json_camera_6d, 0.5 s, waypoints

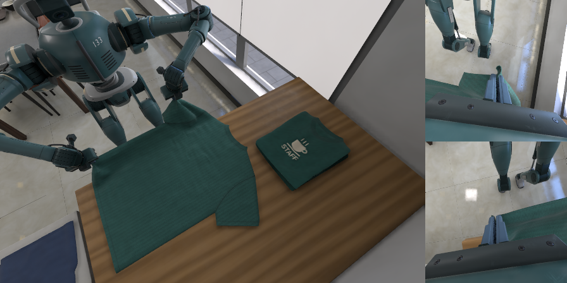R -532 87 885, -16 16 97, 85 -48 22, 4. L -180 -211 960, -17 17 97, 85 -48 23, 4. Base. Camera 849, -6 -51 -86
{"right": {"position": [-0.532, 0.087, 0.885], "rotation": [-0.500, -0.864, 0.060, 0.851, -0.477, 0.220], "gripper": 0.004}, "left": {"position": [-0.180, -0.211, 0.960], "rotation": [-0.501, -0.863, 0.062, 0.849, -0.477, 0.229], "gripper": 0.004}, "base": [0.000, 0.000, 0.000]}

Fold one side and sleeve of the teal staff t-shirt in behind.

{"right": {"position": [-0.520, 0.099, 0.862], "rotation": [-0.477, -0.877, -0.059, 0.851, -0.477, 0.220], "gripper": 0.001}, "left": {"position": [-0.156, -0.188, 0.911], "rotation": [-0.481, -0.875, -0.060, 0.848, -0.481, 0.222], "gripper": 0.002}, "base": [0.000, 0.000, 0.000]}
